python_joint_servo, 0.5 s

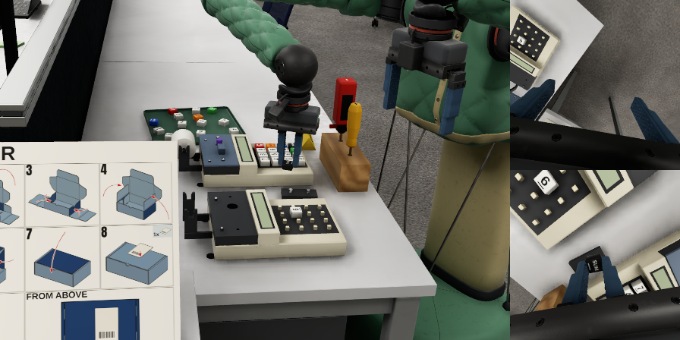R joints 98 22 -103 109 -86 79 43, 659 80 106, 0 -1 -100, 69 -73 0, 21. L joints 109 67 -90 103 -79 105 -143, 716 467 353, 0 0 -100, 0 100 0, 110. Torso joints 523. Base. Camera 1479 1145 711, -51 -74 -43, -84 55 5
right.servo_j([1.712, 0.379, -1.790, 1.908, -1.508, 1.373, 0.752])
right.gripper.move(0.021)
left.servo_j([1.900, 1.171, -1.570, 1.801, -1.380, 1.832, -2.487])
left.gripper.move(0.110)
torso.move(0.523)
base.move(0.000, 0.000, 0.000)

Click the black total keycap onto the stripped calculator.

right.servo_j([1.665, 0.190, -1.769, 1.774, -1.527, 1.373, 0.471])
right.gripper.move(0.000)
left.servo_j([1.901, 1.169, -1.570, 1.802, -1.379, 1.834, -2.484])
